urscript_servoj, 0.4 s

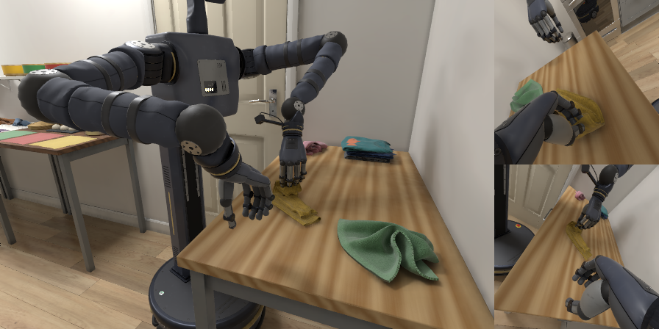R joints 68 60 -77 84 116 -74 -79, 506 -297 898, -1 0 -100, -8 100 0, 34, tips 15 22 124, 21 71 125, 4 72 125, -13 72 122, -28 74 109. L joints 102 20 -131 116 51 -33 62, 412 6 851, -8 11 -99, -54 83 14, 1, tips 17 -41 123, 24 -57 126, 5 -57 125, -13 -50 122, -28 -52 109. Torso joints 698. Base. Camera 839 -647 1172, -63 71 -32, 75 66 -2
servoj([1.1866, 1.0503, -1.3400, 1.4614, 2.0312, -1.2849, -1.3827]) # right
rq_move(164) # right
set_thumb([0.015, 0.022, 0.124]) # right
set_index([0.021, 0.071, 0.125]) # right
set_middle([0.004, 0.072, 0.125]) # right
set_ring([-0.013, 0.072, 0.122]) # right
set_little([-0.028, 0.074, 0.109]) # right
servoj([1.7745, 0.3492, -2.2795, 2.0280, 0.8897, -0.5766, 1.0891]) # left
rq_move(252) # left
set_thumb([0.017, -0.041, 0.123]) # left
set_index([0.024, -0.057, 0.126]) # left
set_middle([0.005, -0.057, 0.125]) # left
set_ring([-0.013, -0.050, 0.122]) # left
set_little([-0.028, -0.052, 0.109]) # left
set_torso([0.698])
set_base([0.000, 0.000, 0.0000])

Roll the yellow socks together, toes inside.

servoj([1.1867, 1.0498, -1.3404, 1.4622, 2.0302, -1.2838, -1.3816]) # right
rq_move(163) # right
servoj([1.7955, 0.2303, -2.2224, 1.8861, 1.3611, -0.7273, 0.8010]) # left
rq_move(255) # left
set_thumb([0.019, -0.071, 0.108]) # left
set_index([0.020, -0.038, 0.118]) # left
set_middle([0.005, -0.047, 0.120]) # left
set_ring([-0.013, -0.049, 0.122]) # left
set_little([-0.027, -0.053, 0.109]) # left
set_base([0.000, 0.000, -0.0004])
